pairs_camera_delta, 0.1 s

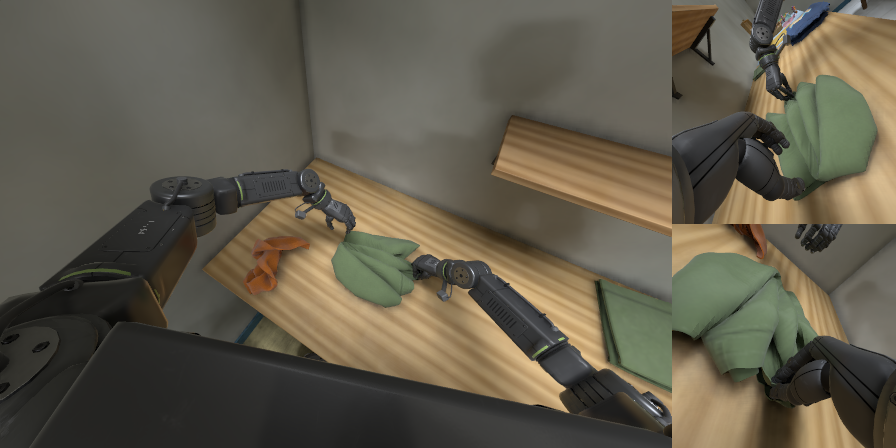R 273 171 750, 0 57 82, -61 -65 46, 0, tips 13 32 106, 19 42 106, 4 46 105, -11 39 102, -24 40 92. L 13 16 738, 6 58 81, -97 -17 20, 40, tips 12 -13 104, 17 -66 105, 3 -65 105, -11 -66 102, -23 -68 92. Base. Head 10 55. Camera 745, 0 -57 -82

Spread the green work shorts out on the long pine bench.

R: position x=+12 y=+0 z=-5 rotation rx=+0.0 ry=+0.4 rz=+0.7 thumb thumb_x=+4 thumb_y=+32 thumb_z=-16 index index_x=-4 index_y=-18 index_z=-9 middle middle_x=+0 middle_y=-8 middle_z=-4 ring ring_x=+0 ring_y=+0 ring_z=+0 little little_x=+0 little_y=+0 little_z=+0 | L: position x=+1 y=-9 z=-18 rotation rx=-0.1 ry=-4.6 rz=-6.6 grip=+1 thumb thumb_x=+0 thumb_y=+0 thumb_z=+0 index index_x=+0 index_y=+0 index_z=+0 middle middle_x=+0 middle_y=+0 middle_z=+0 ring ring_x=+0 ring_y=+0 ring_z=+0 little little_x=+0 little_y=+0 little_z=+0 | base forward=+0 left=+0 turn_left=+0.0 | head pan=+0.0 tilt=-0.1
